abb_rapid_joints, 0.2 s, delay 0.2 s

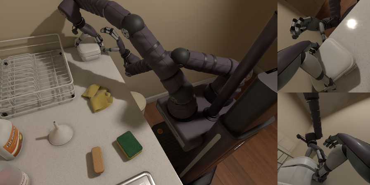R joints -68 93 -35 69 20 -92 30, 573 413 998, 45 88 15, 6 -20 98, 109, tips 13 -21 139, 21 103 141, 4 103 140, -12 103 136, -28 106 121. L joints 16 36 -10 53 15 88 -124, 608 493 956, 21 18 -96, 6 98 20, 114, tips 14 26 137, 21 -112 139, 4 -110 140, -13 -107 136, -28 -108 119. Torso joints 430. Camera -299 639 1570, 56 -34 -75, -43 -90 9
T_ROB_R: MoveAbsJ [-68.2,92.5,-35.4,69.1,20.4,-92.3,29.7], vmax, fine, tool0;
T_ROB_R: g_MoveTo 108.6;
T_ROB_R: Set_thumb [13.4,-20.7,138.6];
T_ROB_R: Set_index [20.7,102.9,140.7];
T_ROB_R: Set_middle [4.2,102.9,140.2];
T_ROB_R: Set_ring [-12.5,103.0,135.9];
T_ROB_R: Set_little [-28.0,105.6,120.9];
T_ROB_L: MoveAbsJ [16.3,35.7,-10.0,52.6,14.6,87.7,-124.4], vmax, fine, tool0;
T_ROB_L: g_MoveTo 114.2;
T_ROB_L: Set_thumb [14.3,25.8,136.7];
T_ROB_L: Set_index [20.9,-112.0,139.5];
T_ROB_L: Set_middle [4.1,-110.2,139.9];
T_ROB_L: Set_ring [-12.8,-106.8,135.7];
T_ROB_L: Set_little [-27.7,-107.8,119.4];
Set_torso [429.6];

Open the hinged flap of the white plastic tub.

T_ROB_R: MoveAbsJ [-67.9,91.5,-35.4,67.5,19.8,-90.5,29.4], vmax, fine, tool0;
T_ROB_R: g_MoveTo 98.3;
T_ROB_R: Set_thumb [16.6,-16.5,140.0];
T_ROB_R: Set_middle [4.2,102.7,140.2];
T_ROB_R: Set_ring [-12.5,102.9,135.9];
T_ROB_L: MoveAbsJ [16.6,36.2,-10.0,53.3,15.0,86.9,-124.6], vmax, fine, tool0;
T_ROB_L: g_MoveTo 106.7;
T_ROB_L: Set_thumb [15.0,0.9,142.7];
T_ROB_L: Set_index [20.8,-92.0,142.5];
T_ROB_L: Set_middle [4.7,-99.3,140.6];
T_ROB_L: Set_ring [-11.9,-101.8,136.7];
